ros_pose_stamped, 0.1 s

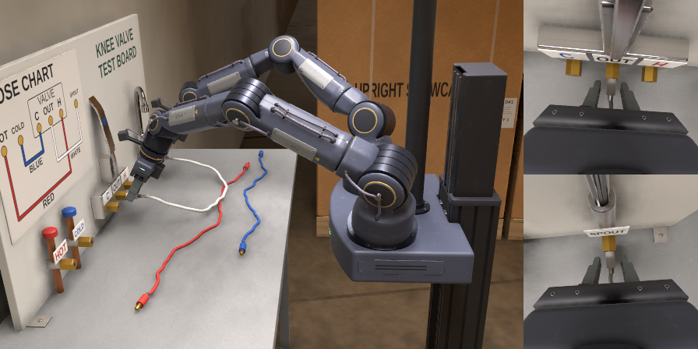R 706 -339 79, 48 0 -88, 0 -100 0, 36. L 710 -38 78, 49 0 -87, 0 -100 0, 36. Base. Camera 203 1350 701, 10 -92 -38, -99 -10 -3
right_pose: {position: {x: 0.7064, y: -0.3389, z: 0.0787}, orientation: {x: -0.969, y: 0.001, z: -0.247, w: 0.002}}
right_gripper: {position: 0.0363}
left_pose: {position: {x: 0.7101, y: -0.0376, z: 0.0785}, orientation: {x: -0.967, y: 0.001, z: -0.254, w: 0.001}}
left_gripper: {position: 0.0362}
base: {forward: 0.0000, left: 0.0000, turn_left: 0.000}

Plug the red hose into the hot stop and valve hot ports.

right_pose: {position: {x: 0.7006, y: -0.3391, z: 0.0871}, orientation: {x: -0.969, y: 0.018, z: -0.246, w: -0.002}}
left_pose: {position: {x: 0.7053, y: -0.0380, z: 0.0862}, orientation: {x: -0.966, y: -0.012, z: -0.257, w: 0.006}}
base: {forward: 0.0001, left: 0.0000, turn_left: 0.000}
